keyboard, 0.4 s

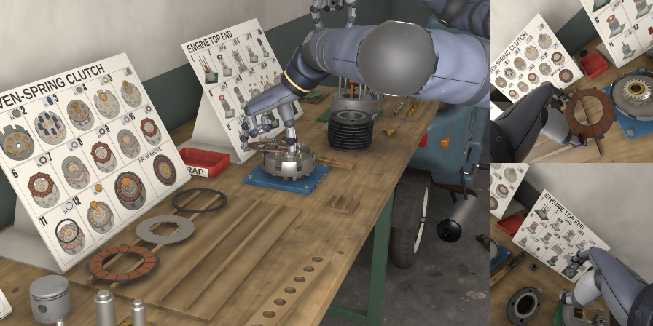R 212 239 1474, 0 100 0, -92 0 39, 54, tips 15 12 125, 24 81 126, 6 82 125, -10 40 66, -22 39 59. L 43 409 1105, 0 100 0, 94 0 -33, 56, tips 15 2 125, 15 -94 126, 7 -45 62, -11 -43 56, -22 -42 51. Base. Camera 532, 0 37 93, 100 0 0

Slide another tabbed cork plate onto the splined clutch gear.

L> d29 f2 w80 e4 x15
